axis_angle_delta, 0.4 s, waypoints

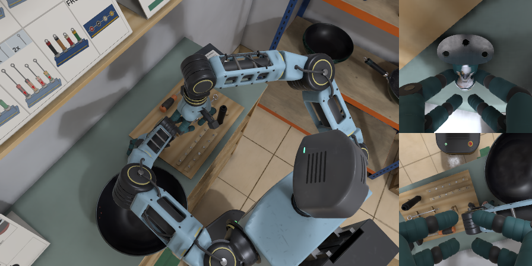R 404 73 370, 0 0 -100, 0 100 0, 13, tips 19 -15 109, 19 15 109, -19 15 109, -19 -15 109. L 556 217 32, 23 55 -80, -93 38 -1, 19, tips 18 17 132, 19 -18 132, -19 -11 131, -19 11 131. Base. Camera 105 348 1090, 32 -34 -88, -60 -80 9

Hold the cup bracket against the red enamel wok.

right position: 0.0 0.0 0.0; gripper: 1.3; thumb: 0.0 0.0 0.0; index: 0.0 0.0 0.0; middle: 0.0 0.0 0.0; ring: 0.0 0.0 0.0
left position: 0.0 0.0 0.0; gripper: 0.2; thumb: 0.1 -0.8 -0.3; index: 0.0 1.2 -0.3; middle: 0.0 0.0 0.0; ring: 0.0 0.0 0.0
base: 0.0 0.0 0.0
